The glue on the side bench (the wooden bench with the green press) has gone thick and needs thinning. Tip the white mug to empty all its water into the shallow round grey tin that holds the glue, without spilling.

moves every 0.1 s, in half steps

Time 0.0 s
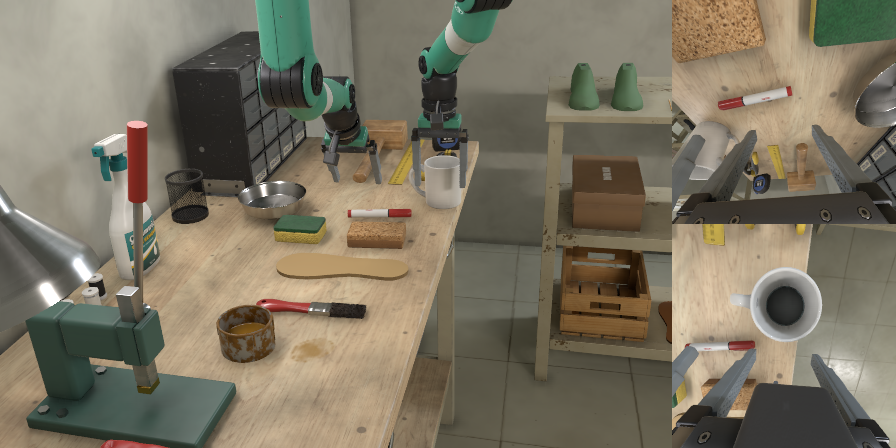C525 R538647599500600500596500472080e551542557 L496646611513588546404500528080e472568528

hold
B499497501
B497488503
B495475506
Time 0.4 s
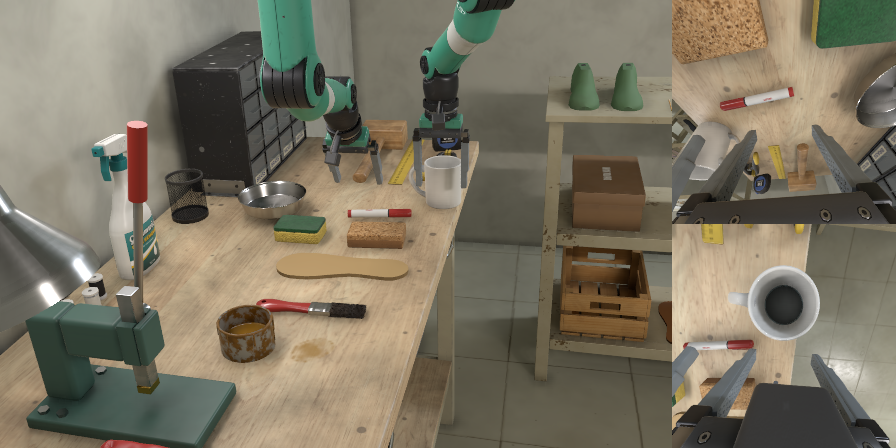C525 R540647598500600500596500472080e552542557 L497646610513588546404500528080e473568527

B492462510
B490451513
B488443516
B487436517
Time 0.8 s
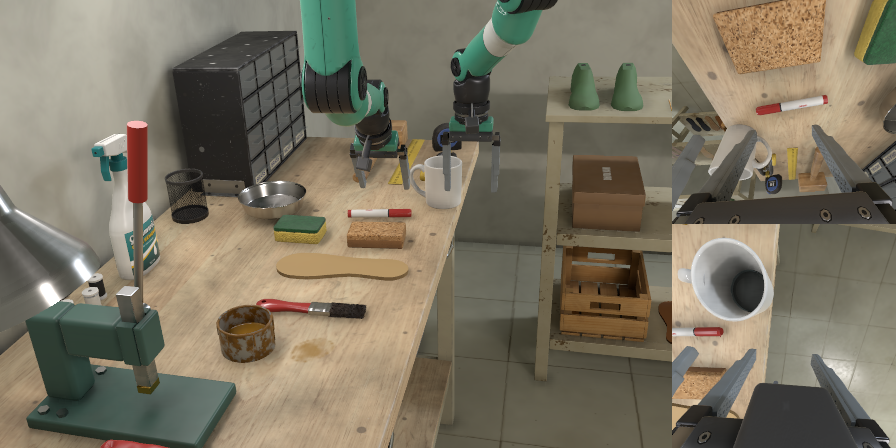C525 R555647589500600500597500476080e567542549 L512646599512588546403500524080e489568518

B485432518
B485430518
B486431518
B487435517
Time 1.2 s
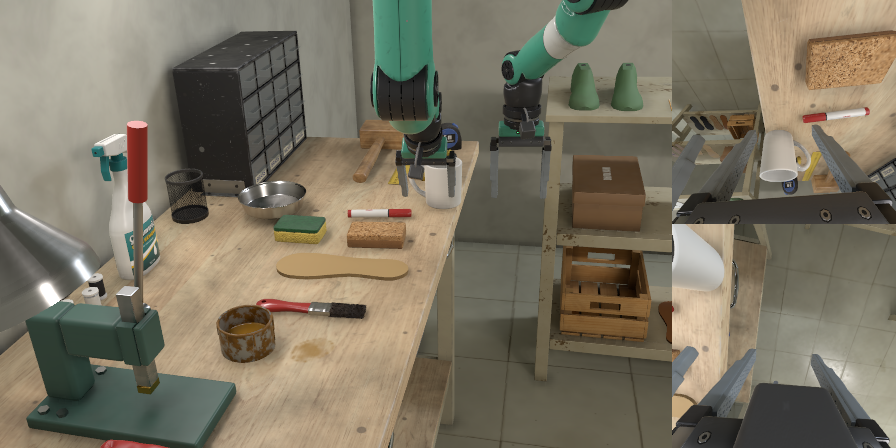C525 R576647577500600500598500481080e590542539 L533646586509588547402500519080e514568503

B488441516
B489450514
B491461511
B494473507
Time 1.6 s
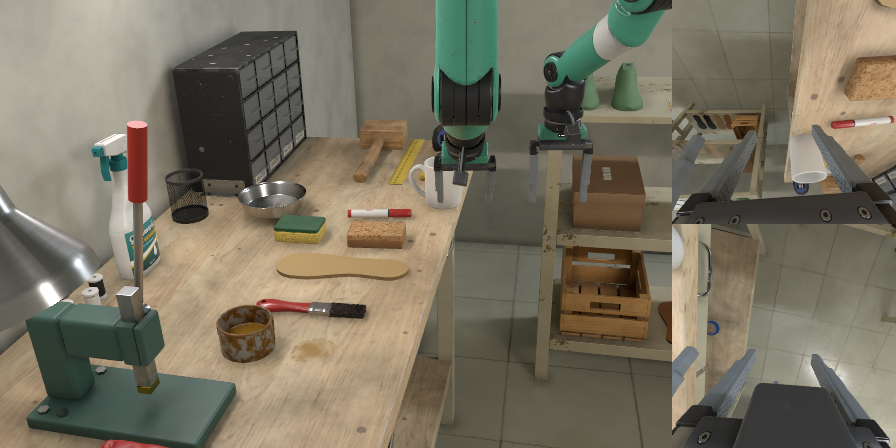C525 R591647570500600500599500484080e608542531 L548646577507588547401500515080e533568493

B497485504
hold
hold
hold
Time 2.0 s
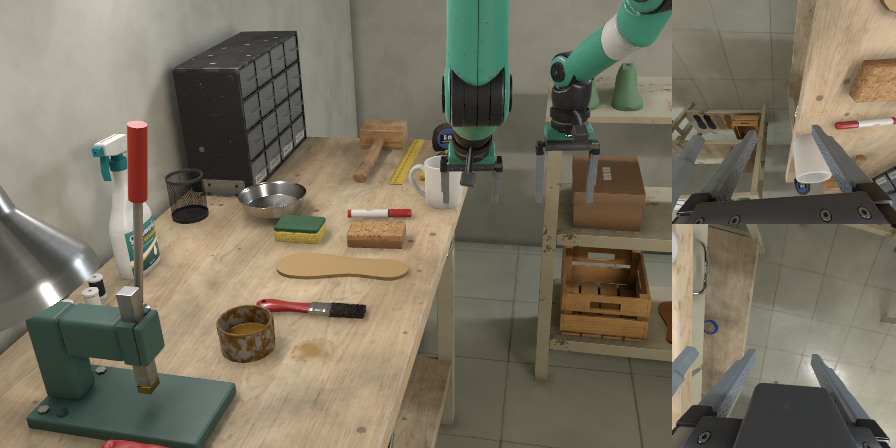C525 R593647569500600500599500485080e611542530 L549646576507588547401500515080e537568491

hold
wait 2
L505496505503500497500
L517486519508498490500
L534468537516496482500
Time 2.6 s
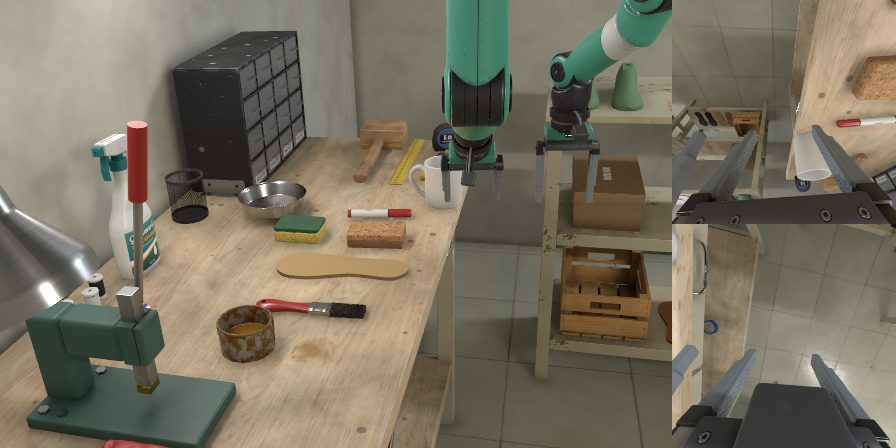C525 R593647569500600500599500485080e611542530 L551645577509586549401502515080e537568491

L553446559524492470500
L569420580533488459500
L579392596543484447500
L581360608550478435500
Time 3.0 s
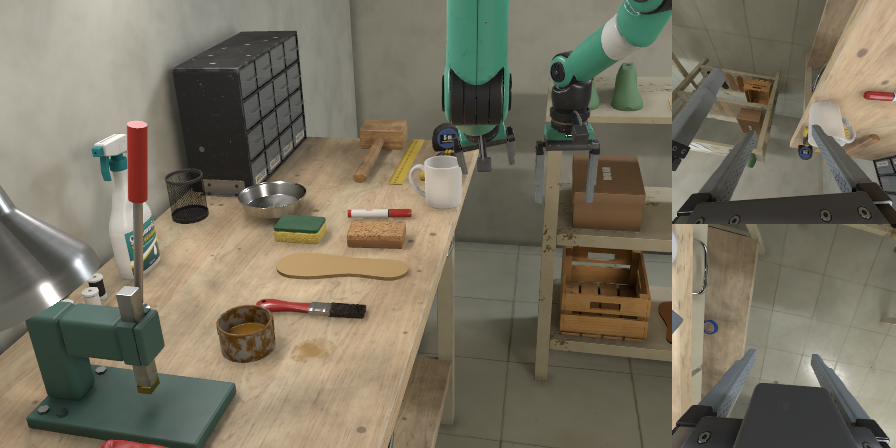C525 R593647569500600500599500485080e611542530 L562631591524571567403523510080e537568493

L575326614556474423500
L558294614560468414500
L532268608563464403500
L498252593563458394500
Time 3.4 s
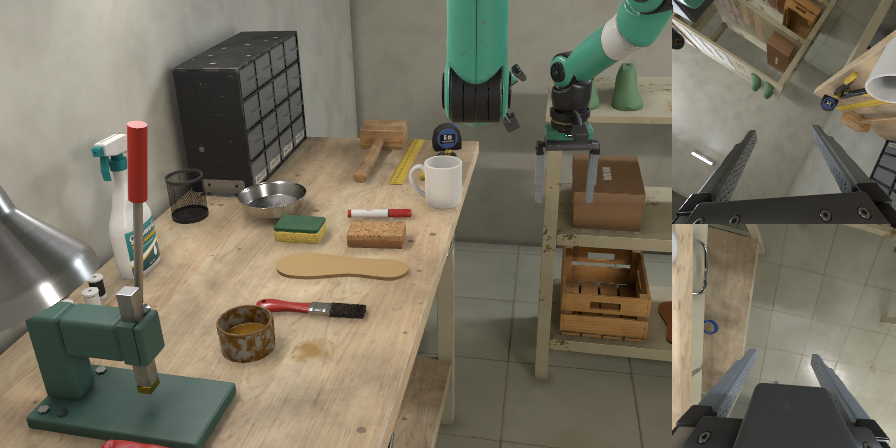C525 R593647569500600500599500485080e611542530 L571597610534528590424565509080e537568495

L456250574561452387500
L414262553556446380500
L380292531548442373500
L353338513539440369500
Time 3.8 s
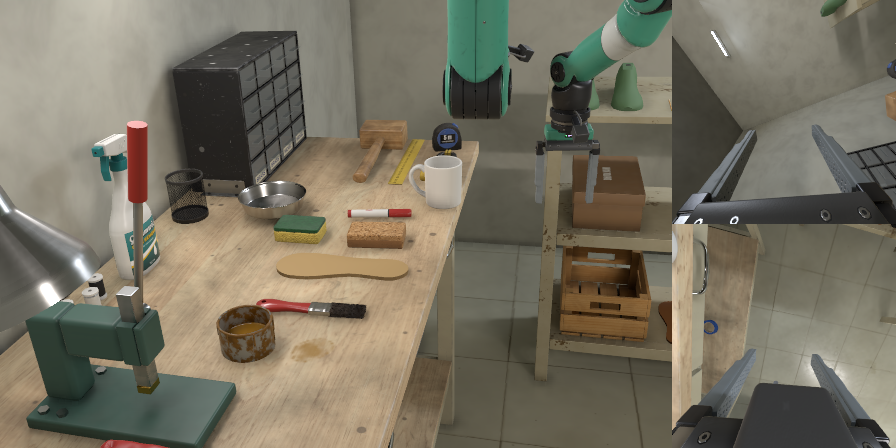C525 R593647569500600500599500485080e611542530 L557558619506481598478596520080e538568498

L337394496528440366500
L338456483517442366500
L354514473506444369500
L385564468495448374500
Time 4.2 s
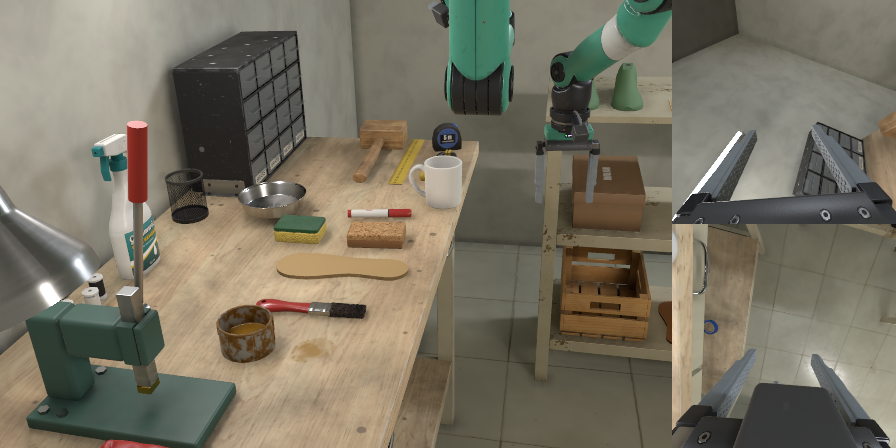C525 R593647569500600500599500485080e611542530 L531551616459485590542585533080e540568502

L422600465484452380500
L463620464477460386500
L498624466474468393500
L525616467474476401500
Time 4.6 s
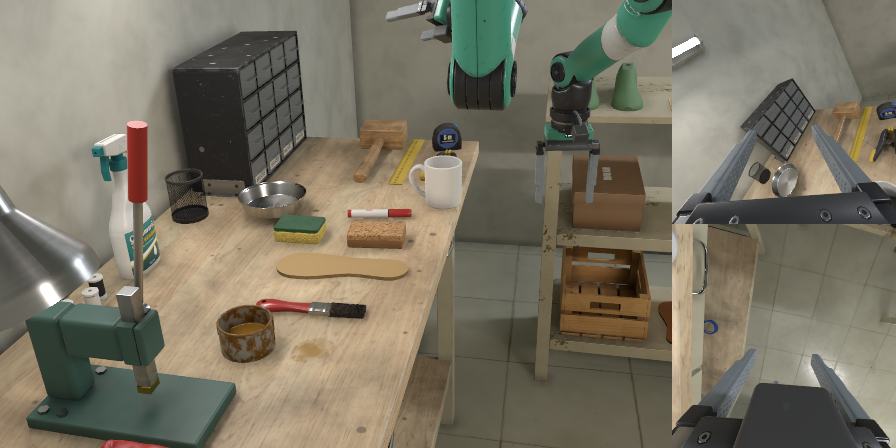C525 R593647569500600500599500485080e611542530 L524570610444528578579547539080e541567506

L543600473477480411500
L554582475478484423500
L556564478480488433500
L553550481481492445500
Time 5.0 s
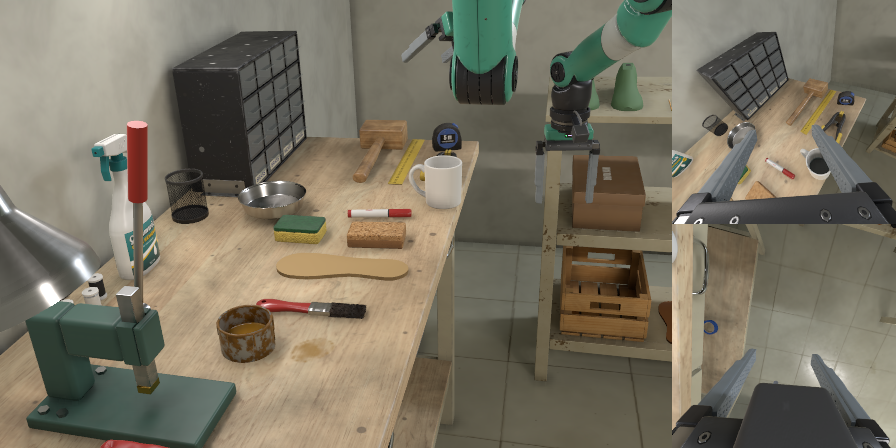C525 R593647569500600500599500485080e611542530 L533584606457560568589514544080e542566509

L546536485485494456500
L536524487489496470500
L522514491491496481500
L511508495496498491500
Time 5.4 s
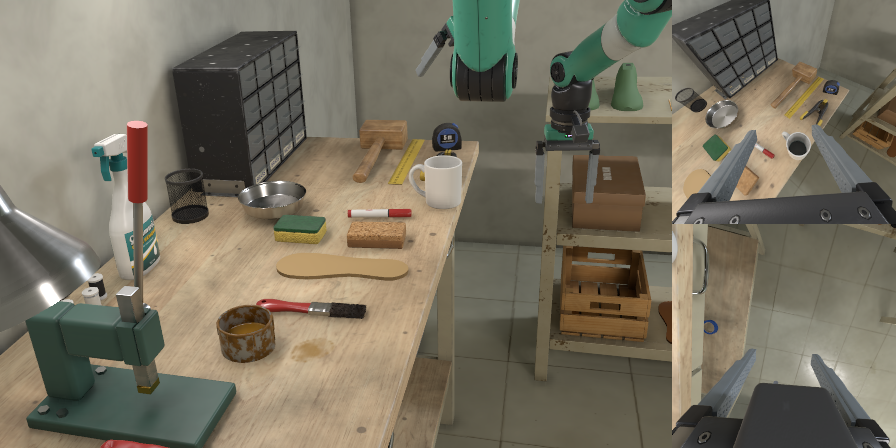C525 R593647569500600500599500485080e611542530 L539588604467570563589501546080e543566512

L504502499
hold
hold
L500500500
R500506500 L500506500
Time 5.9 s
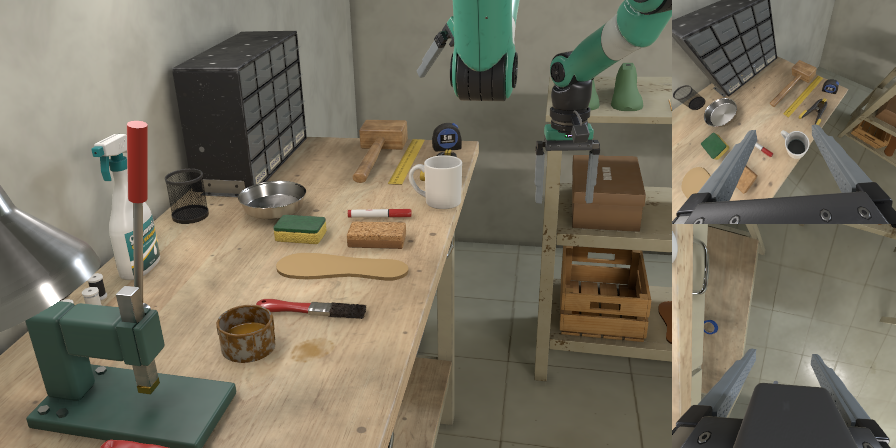C525 R593647569500600500599500485080e611542530 L539588604468571563589500546080e543566512

R500516500e500516500 L500518500e500516500
R500532500e500532500 L500532500e500532500
R500548500e501550496 L500548500e500544500
R500562500e502564493 L500560500e500554498
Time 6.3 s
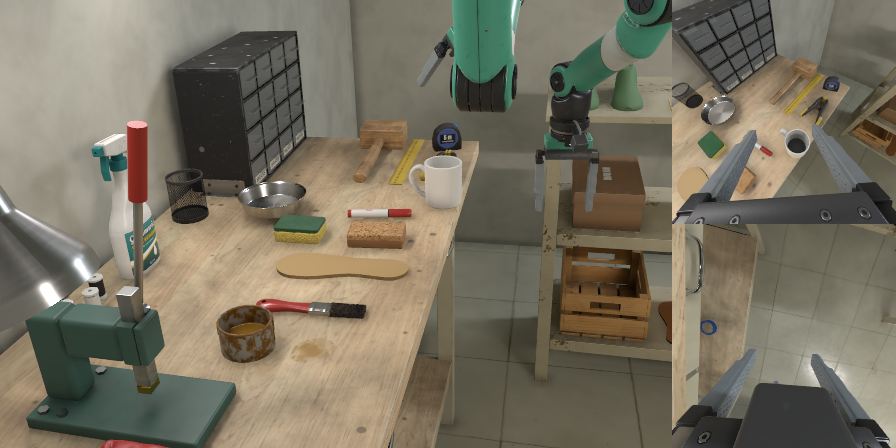C525 R593652569500600500599500485080e611547530 L539594604468571563589500546080e543570512

R500570500e504568491 L500568500e499558496
R499568502e502566493 L500566500e499558496
R499564502e501560498 L500562500e500558498
R499562502e500558498 L500560500e500558500
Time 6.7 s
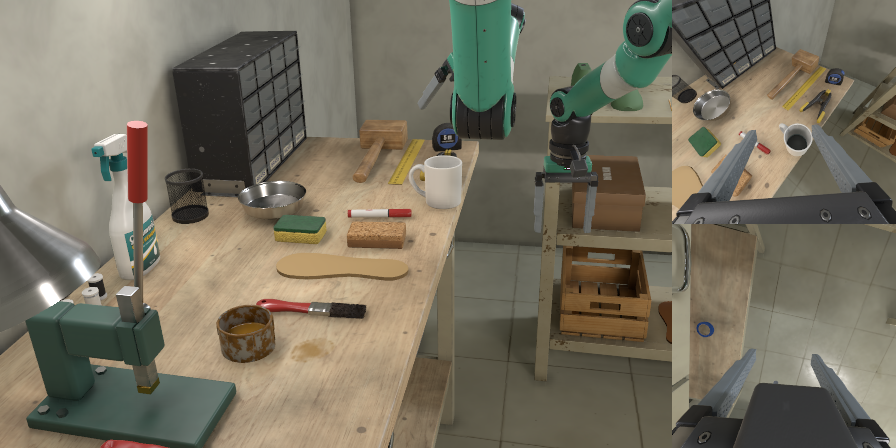C525 R593663569500600501599501485080e612558529 L539605604468571563589500546080e543580511

R499560502e500558500 L500558500e500558500
R499560502e500558500 L500558500e500558500
R499560502e500558500 L500558500e500558500
R499560502e500558500 L500556500e500558500
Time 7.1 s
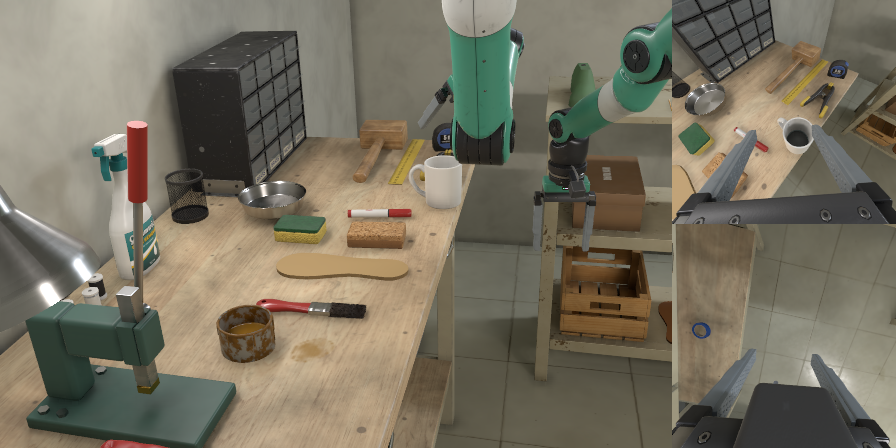C525 R593673569500600501599501485080e612568529 L539615604468571563589500546080e543590511

R499560502e500558500 L500558500e500558500
R499562502e500558500 L500558500e500558500
R499558502e500556500 L500556500e500556502
R500548502e496546509 L500546500e501556504
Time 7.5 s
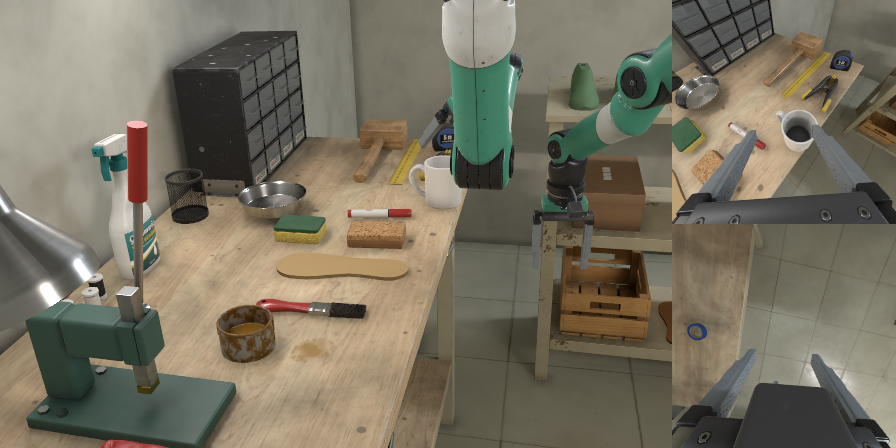C525 R593683569500600501599501485080e612578529 L539625604468571563589500546080e543600511

R500534502e496532509 L500532500e501542504
Re498516507
hold
hold
hold
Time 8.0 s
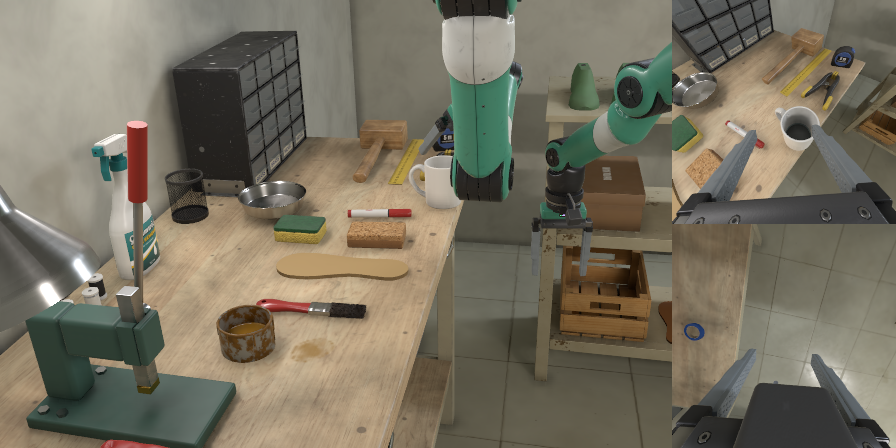C525 R593686569500600500599500485080e611582530 L539627604468571563589500546080e543605512

hold
L500502500500500500484
L497510505
L495520512500500500472
L487536522500502500500
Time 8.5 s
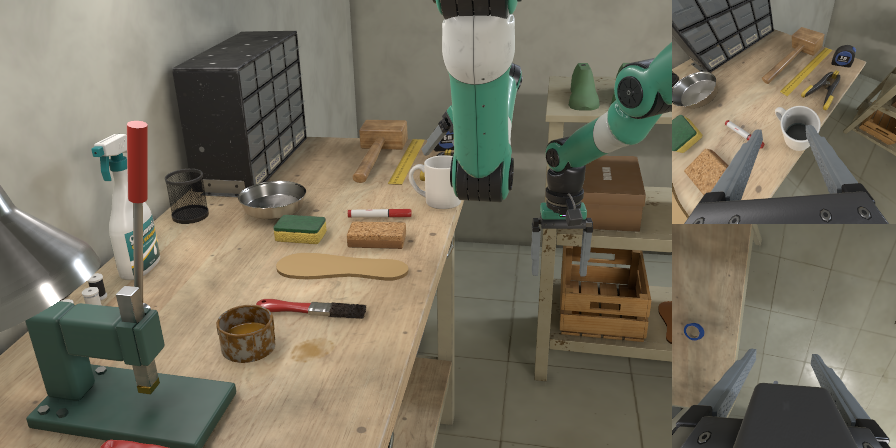C525 R593686569500600500599500485080e611582530 L539629605468571563589500546056e543605512

L483550531502502500488
L478560536
L480562536
L482558535
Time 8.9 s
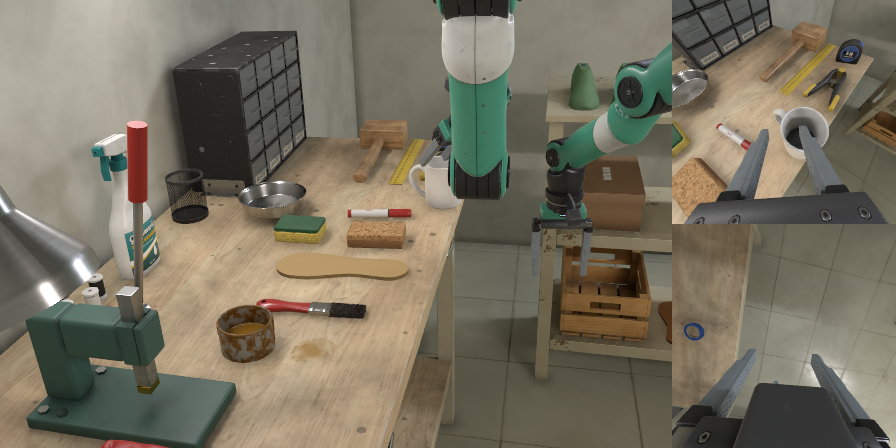C525 R593686569500600500599500485080e611582530 L535638610468570563589500545044e542605513

L485552530
L488542526
L492532518
L496518509
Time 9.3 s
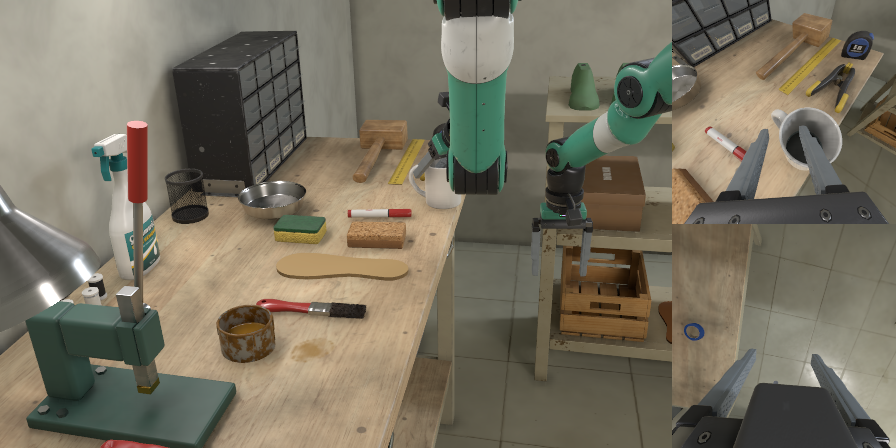C525 R593686569500600500599500485080e611582530 L533646615468570564589500545044e542604516

hold
hold
L500500500500500500460
L500500500500500500460
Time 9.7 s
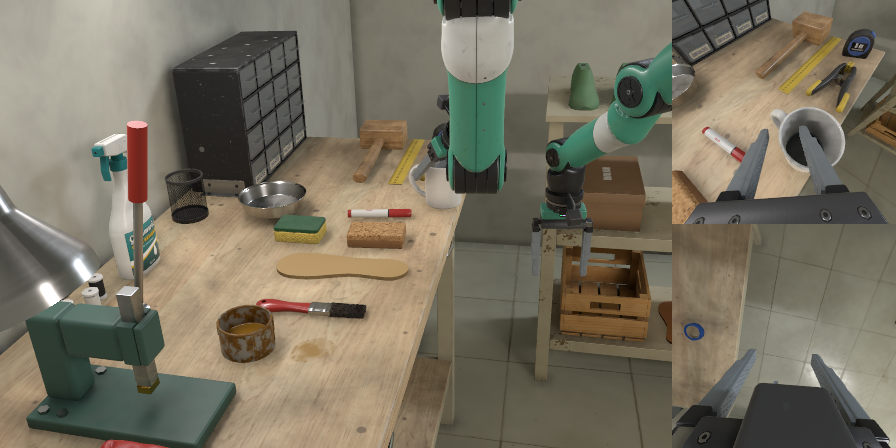C525 R593686569500600500599500485080e611582530 L533647615468570564589500545041e542604516

L500500500500500500460
L500500500500500500466
hold
hold
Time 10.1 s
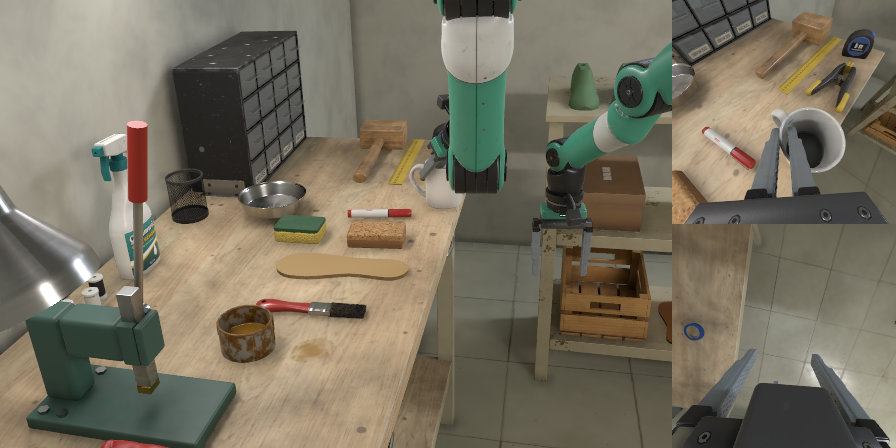C525 R593686569500600500599500485080e611582530 L533646615468570564589499545011e542604517

hold
hold
hold
hold
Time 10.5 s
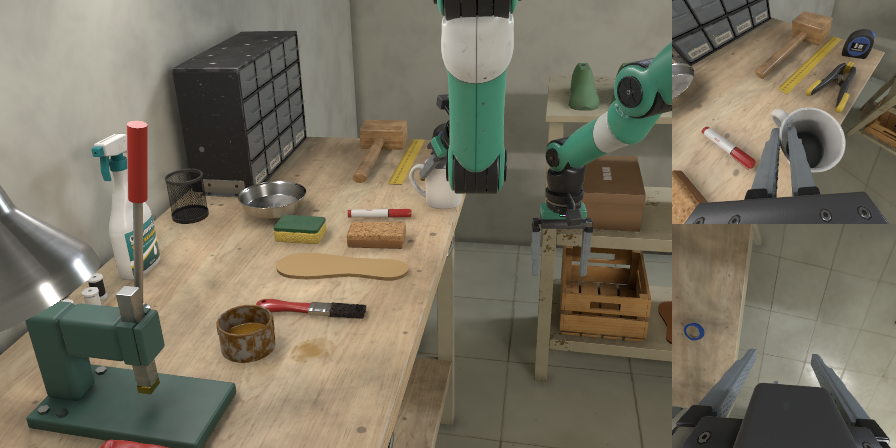C525 R593686569500600500599500485080e611582530 L533646615469571564589499545011e542604516

L498502500
hold
hold
L498492500
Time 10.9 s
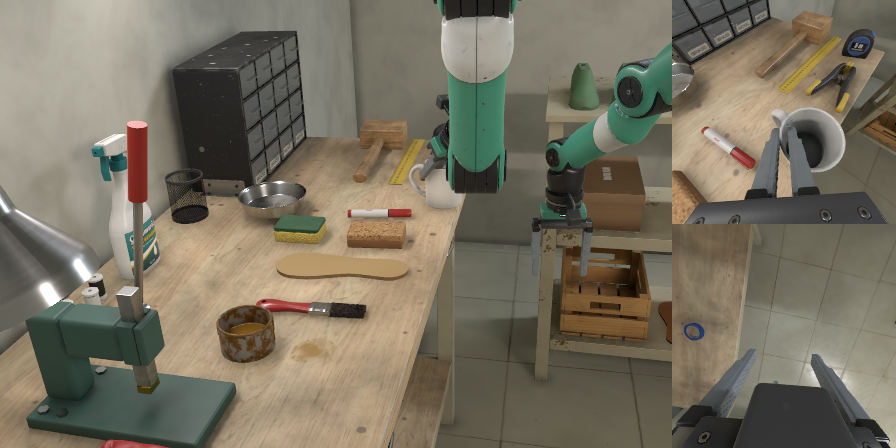C525 R593686569500600500599500485080e611582530 L533646615469571563589499545011e541604517

L498480500501500504500
L496460501
L497444503503500503500
L494444501
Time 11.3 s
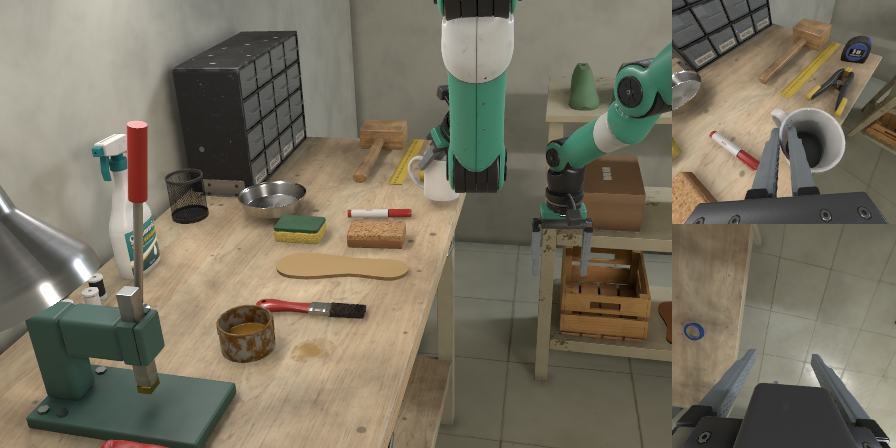C525 R593686569500600500599500485080e611582530 L532640615467570564589501545011e542604517

L491458498
L494476499
hold
L498496500
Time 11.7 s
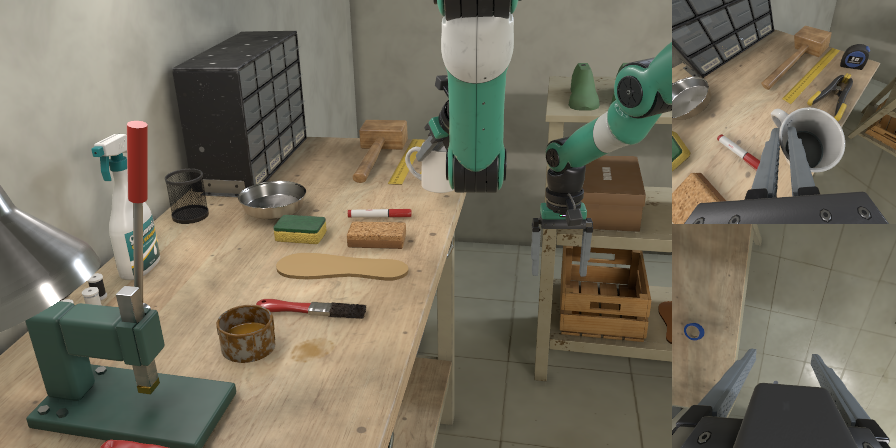C525 R593686569500600500599500485080e611582530 L531636615467569564589501545011e542604517

hold
hold
L495490497500498500500
L486482495500496500500
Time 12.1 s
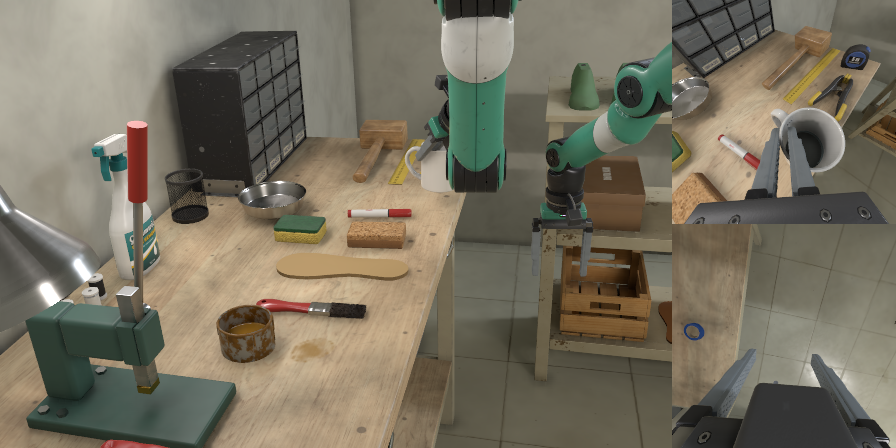C525 R593686569500600500599500485080e611582530 L531636615466570564589501546011e541604517

L466468488501492498500
L446460480501486498500
L418458466501480498500
L395462457500474498500
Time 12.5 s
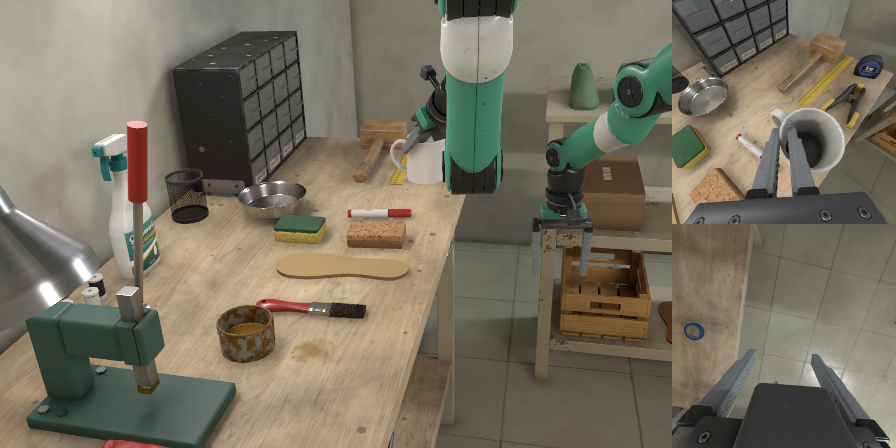C525 R593686569500600500599500485080e611582530 L521630611462570561585500552011e540604516

L376472445500470500500
L370482437500468500500
L368492429500466500500
L371496424500466500500
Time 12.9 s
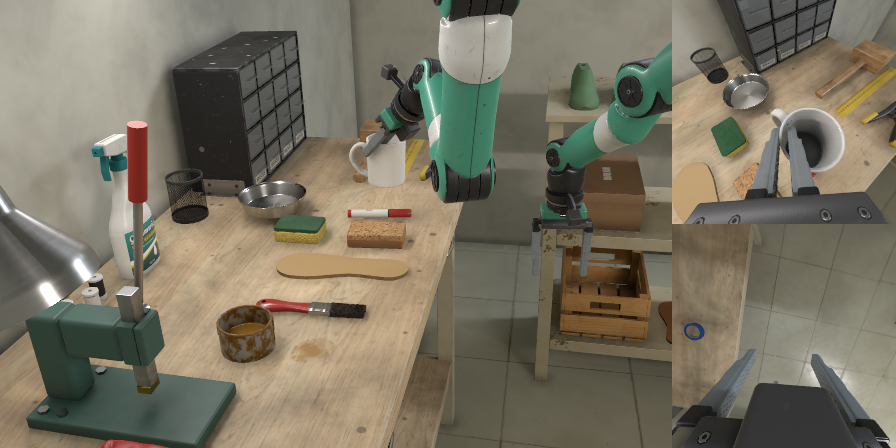C525 R593686569500600500599500485080e611582530 L500627600452570553574500567011e536605513

L374498419500464500500
L378498412500464502500
L385500404500462502500
L389500399500462502500
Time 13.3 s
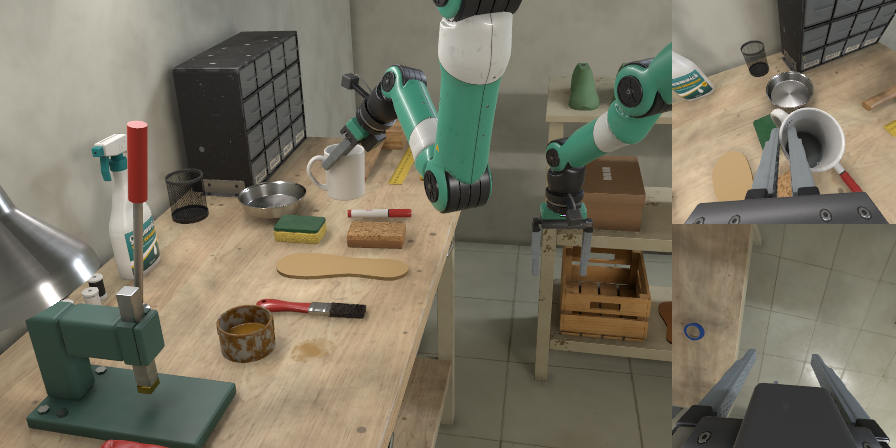C525 R593686569500600500599500485080e611582530 L480627585442570542559500581011e533606507

L398498391502460500500
L403498385502460500500
L411498377500458500500
L418500374500458500500
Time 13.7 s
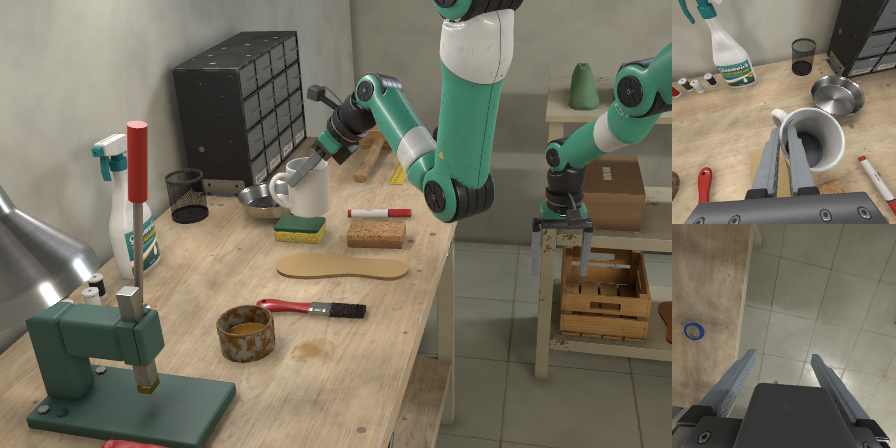C525 R593686569500600500599500485080e611582530 L464627565434570528539500592011e532607502

L429500367500458500500
L438498363500460500500
L448498358499460502500
L457496356496460501500
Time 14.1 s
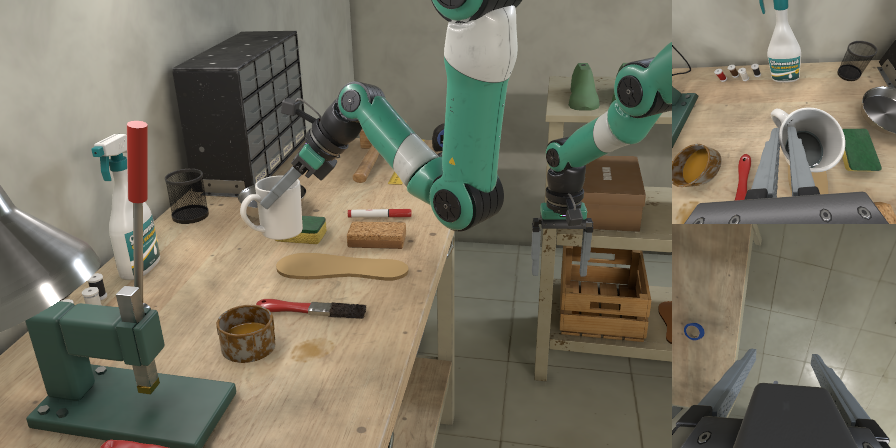C525 R593686569500600500599500485080e611582530 L454627542430570512517500599011e534608496

L469494351492458502500
L478490349486458501500
L489490344482456500500
L496486347477458499500
